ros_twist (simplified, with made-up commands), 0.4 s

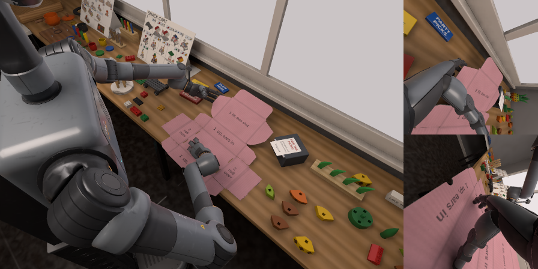R 433 100 810, 49 22 -84, -34 94 5, 96, tips 17 -30 113, 31 122 113, 6 124 114, -20 123 111. L 596 325 911, 31 -95 -3, -74 -26 62, 96, tips 17 36 107, 32 -130 106, 6 -131 107, -20 -130 104. Base. Camera 187 -426 1710, 25 56 -79, 91 -41 0

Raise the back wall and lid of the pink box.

right_twist: {linear: {x: 0.000, y: 0.000, z: 0.000}, angular: {x: 0.00, y: 0.00, z: 0.00}}
right_gripper: {position: 0.096}
right_thumb: {thumb_x: 0.000, thumb_y: 0.000, thumb_z: 0.000}
right_index: {index_x: 0.000, index_y: 0.000, index_z: 0.000}
right_middle: {middle_x: 0.000, middle_y: 0.000, middle_z: 0.000}
right_ring: {ring_x: 0.000, ring_y: 0.000, ring_z: 0.000}
left_twist: {linear: {x: -0.044, y: -0.148, z: 0.030}, angular: {x: 0.04, y: -0.07, z: -0.29}}
left_gripper: {position: 0.095}
left_thumb: {thumb_x: 0.000, thumb_y: 0.000, thumb_z: 0.000}
left_index: {index_x: 0.000, index_y: 0.000, index_z: 0.000}
left_middle: {middle_x: 0.000, middle_y: 0.000, middle_z: 0.000}
left_ring: {ring_x: 0.000, ring_y: 0.000, ring_z: 0.000}
cmd_vel: {linear: {x: 0.000, y: 0.000}, angular: {z: 0.000}}
